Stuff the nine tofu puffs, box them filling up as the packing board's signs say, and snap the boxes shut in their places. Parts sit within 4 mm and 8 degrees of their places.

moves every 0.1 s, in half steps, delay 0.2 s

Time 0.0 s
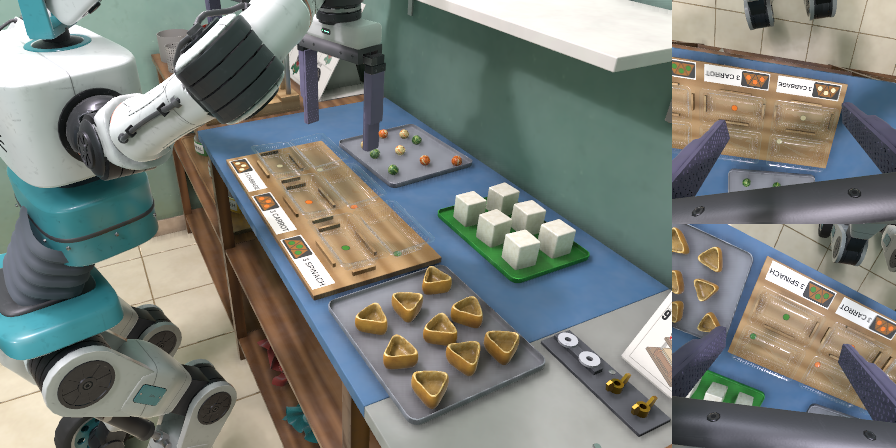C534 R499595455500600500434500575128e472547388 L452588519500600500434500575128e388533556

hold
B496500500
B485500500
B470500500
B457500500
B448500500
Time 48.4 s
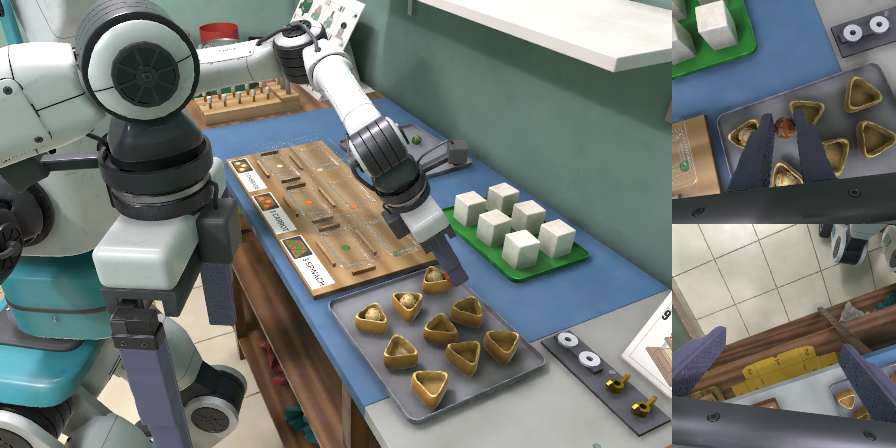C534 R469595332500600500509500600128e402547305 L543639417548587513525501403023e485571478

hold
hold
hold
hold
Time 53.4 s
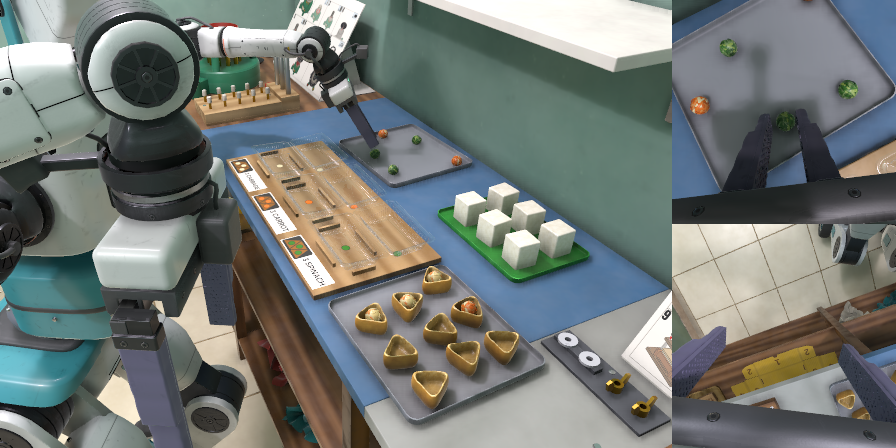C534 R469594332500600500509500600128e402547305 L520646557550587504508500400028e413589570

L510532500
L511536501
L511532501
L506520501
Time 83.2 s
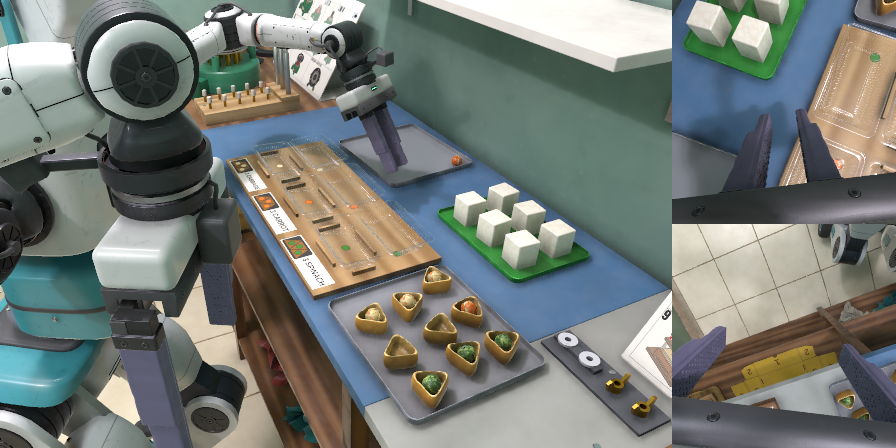C534 R469594332500600500509500600128e402547305 L528634508540586470441499419028e434582566

L501500626
L499500627
L498500625
L498502625
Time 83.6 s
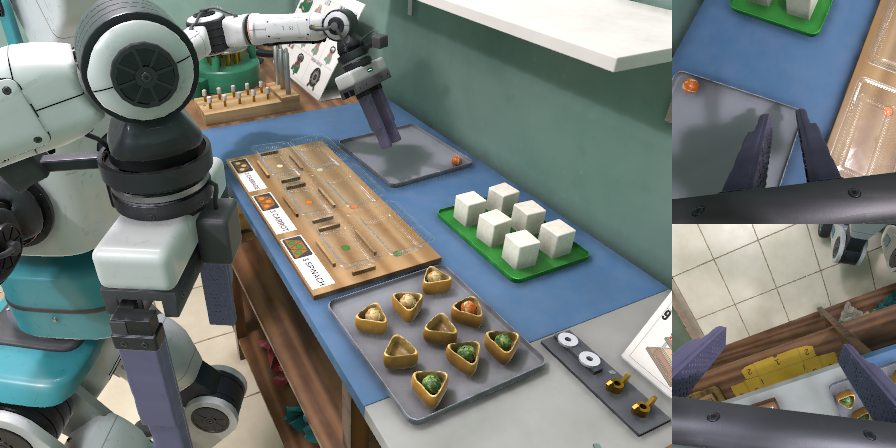C534 R469594332500600500509500600128e402547305 L528634536540586470441499419028e427585568

L501508626
L501518623
Re500500500 L499534614e530492492
L498546602e537492489
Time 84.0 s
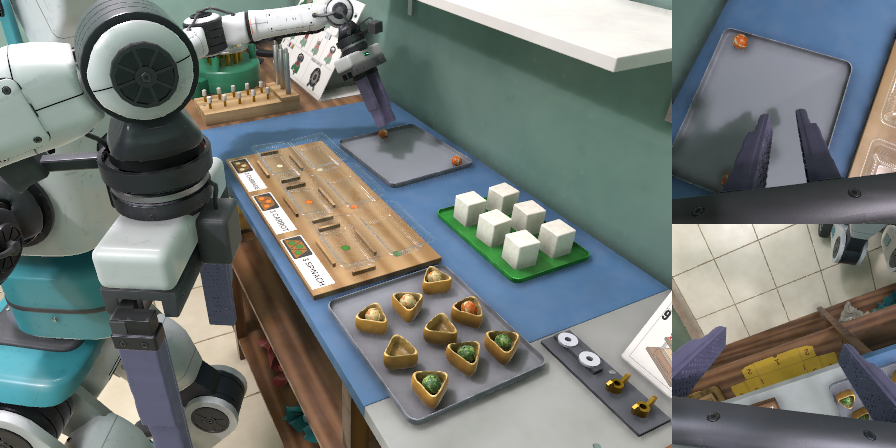C534 R469594332500600500509500600128e402547305 L528635564540586470441499419028e428585568

L501542580
L500538553
L501520527
hold
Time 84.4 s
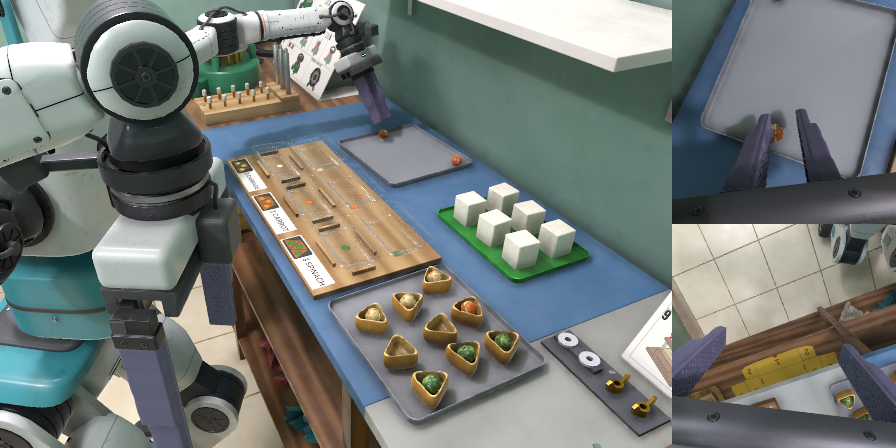C534 R469594332500600500509500600128e402547305 L527644584540586470441499419028e437584565

L501500502
hold
hold
L505518496
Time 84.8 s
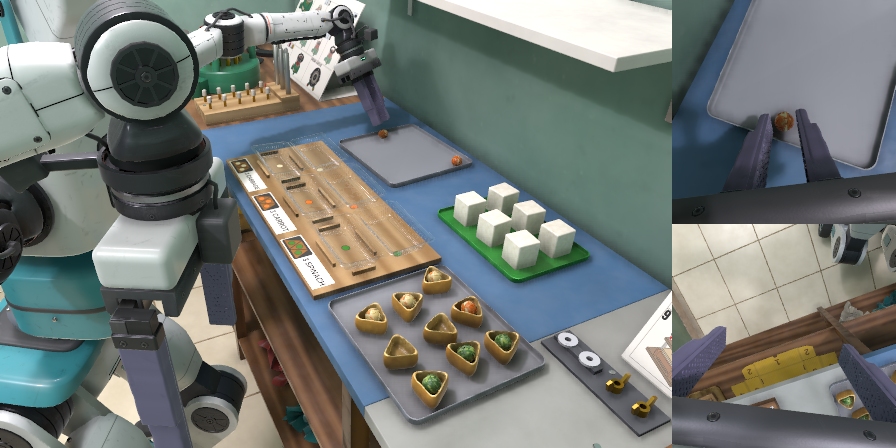C534 R469595332500600500509500600128e402547305 L527646586540587470441500419028e437584565

L510532493
L511538491
L511532494
L506520498
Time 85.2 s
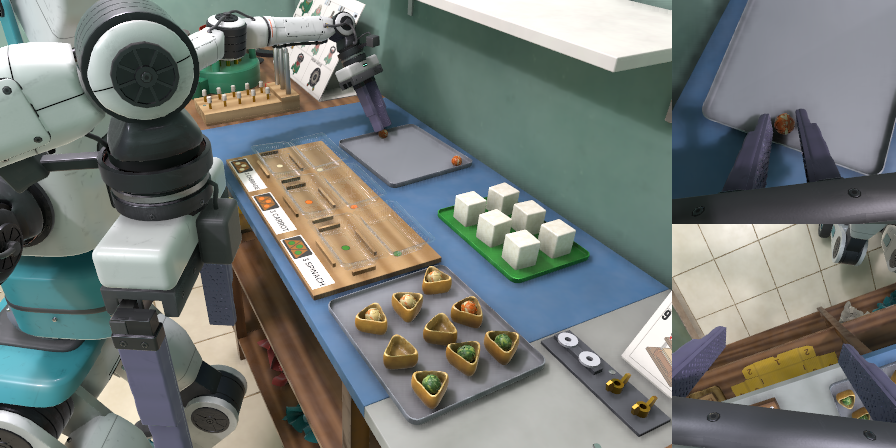C534 R469595332500600500509500600128e402547305 L529651585540587470441500419028e439586564

hold
hold
hold
L500500500500500500497
hold
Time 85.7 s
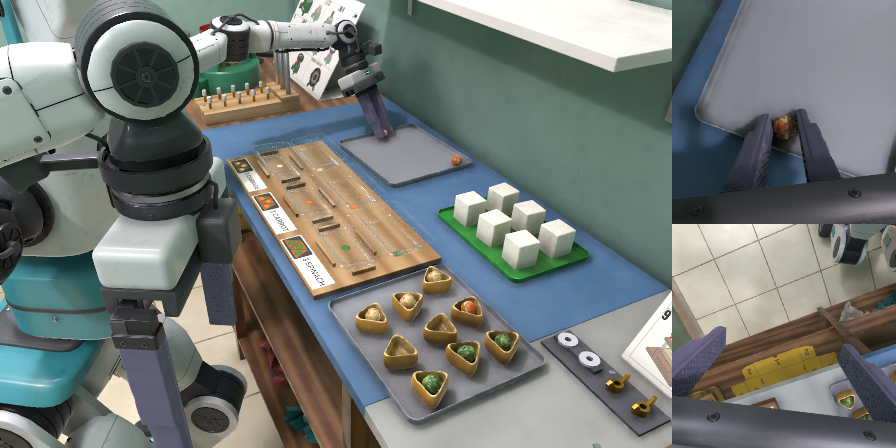C534 R469595332500600500509500600128e402547305 L530654585540587470441500419028e440586564

hold
hold
hold
hold
hold
L500500500500500500497
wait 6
L500474493
L499444483
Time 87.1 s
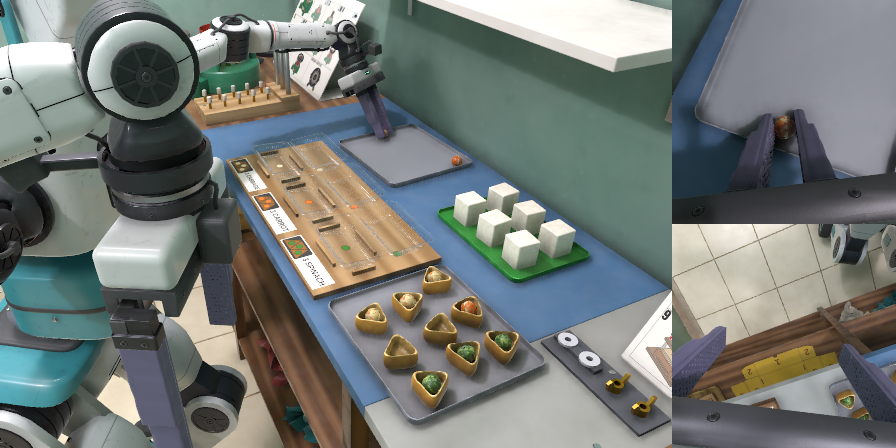C534 R469595332500600500509500600128e402547305 L530654585540587470441500419023e440586564

L497420460
L494414434
L492438405
L490468382
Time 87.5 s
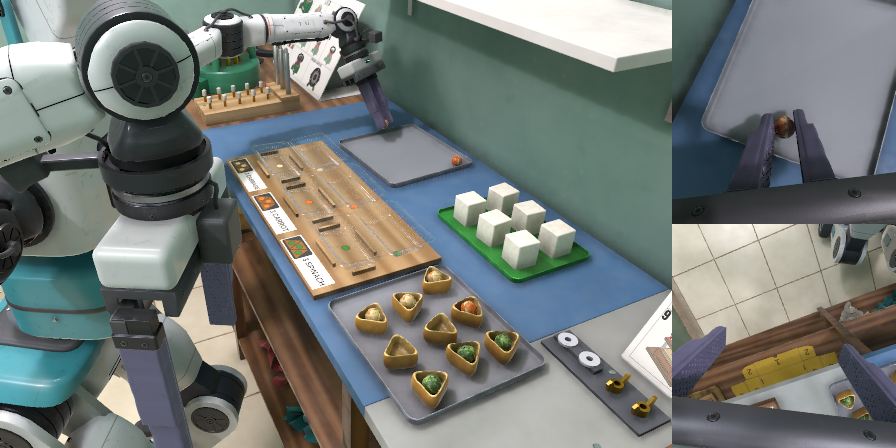C534 R469594332500600500509500600128e402547305 L529641578541587471442500419022e433583566

L488488370
L489498367
L490502366
L490502366
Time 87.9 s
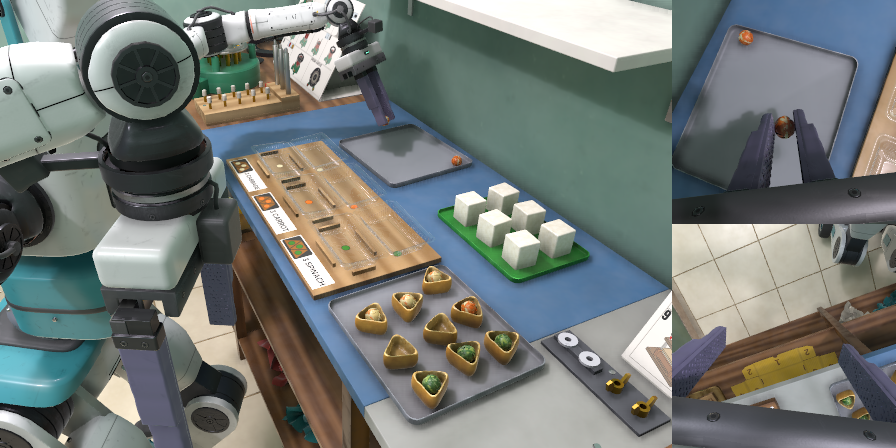C534 R469594332500600500509500600128e402547305 L527634549541587472442501419022e425585568

L489500365
L488500366
L489502367e539482488
L490500369e548472483
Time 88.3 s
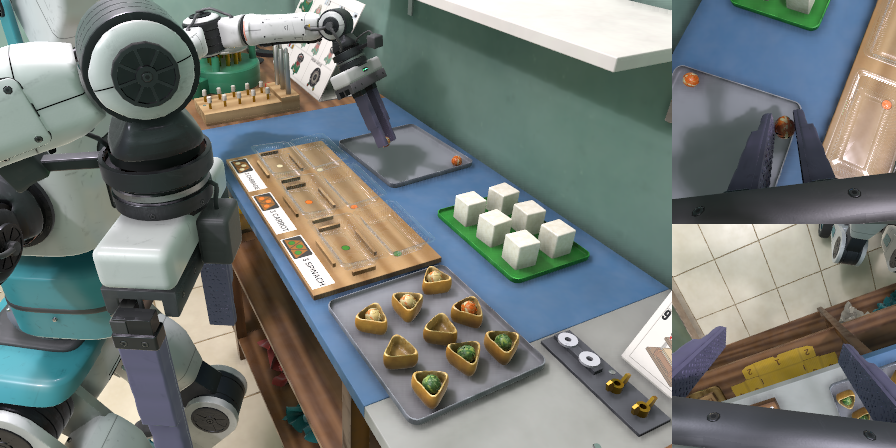C534 R469594332500600500509500600128e402547305 L525634523541587471442501419022e428584568

L490498369e557472479
L488500370e570476469
L488500370
L490500369
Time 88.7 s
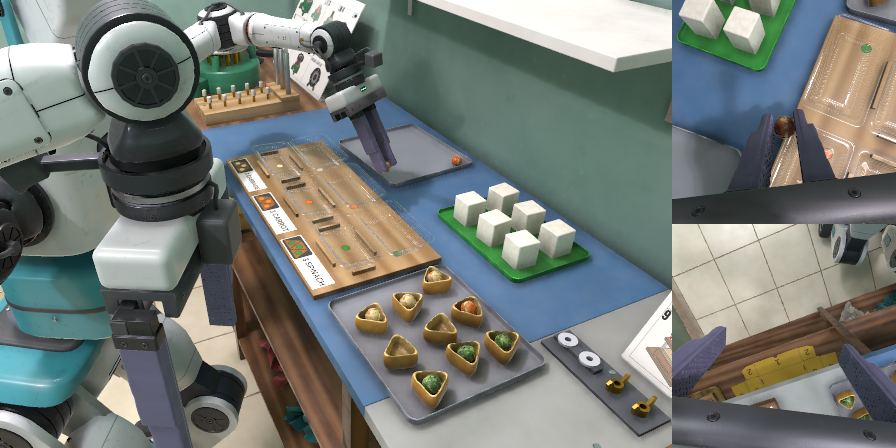C534 R469595332500600500509500600128e402547306 L522634490540587471442500419022e442578563

L489500367
L489500367e588468425
L490498369e584466413
L490498369e578472405
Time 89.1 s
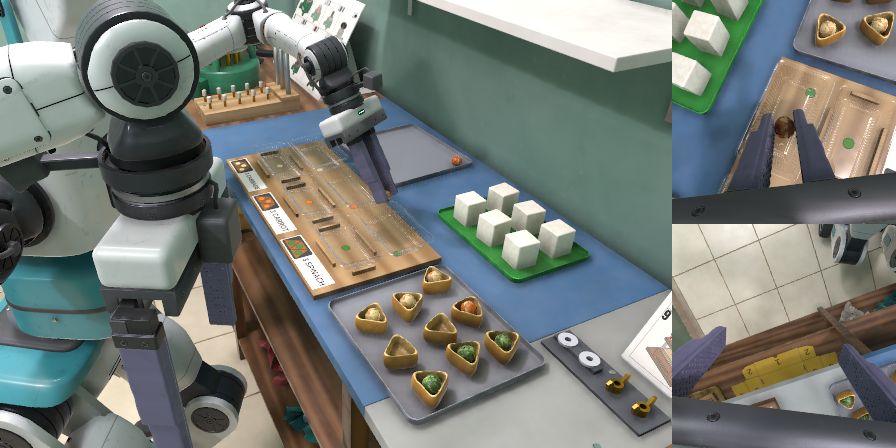C534 R469594332500600500509500600128e402546305 L520634465540587471441500419022e461572549

L490500369e572480394
L490500369e563484386
L488502370e553488381
L488506370e542494377
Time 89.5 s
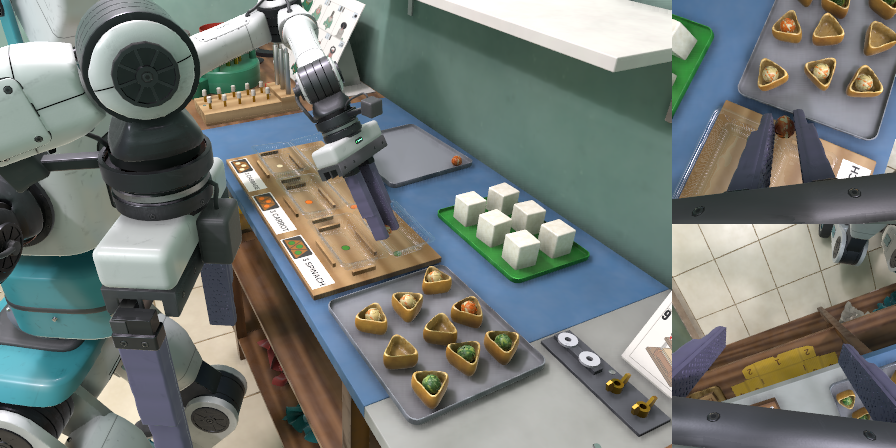C534 R469594332500600500509500600128e402546305 L518634432540587471442500419022e477566525

L489516375e532502377
L491526383
L493528409
L496524440
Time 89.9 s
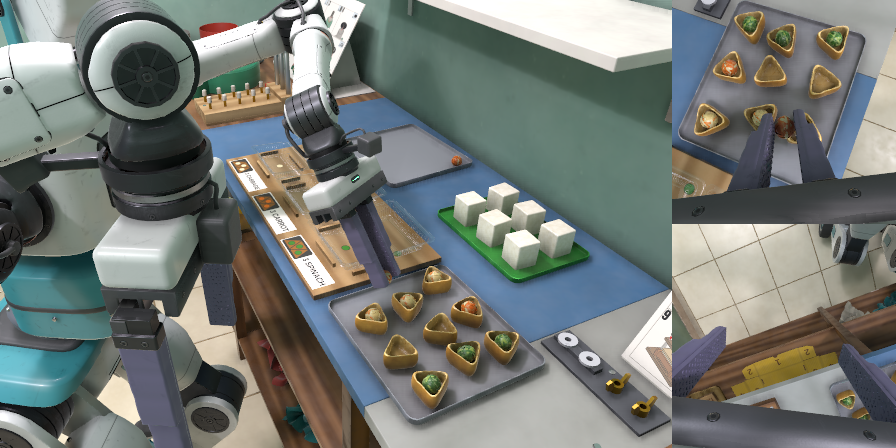C534 R469594332500600500509500600128e402546305 L516638405540587471442500419022e485567498

L498514471
hold
hold
hold
